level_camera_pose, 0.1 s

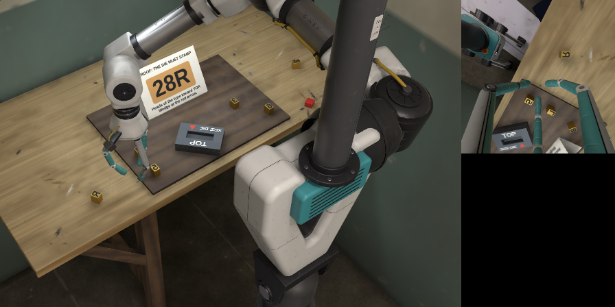R -199 1141 950, 0 100 0, -61 0 79, 38, tips 0 -26 200, 21 12 200, -22 13 199. Base. Camera 2010, 2 75 66, 100 -3 0
R450785487500600500439500579038t500500500i500500500m500500500 B500500500

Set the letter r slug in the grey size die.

R441781484500600500440500580038m501500500
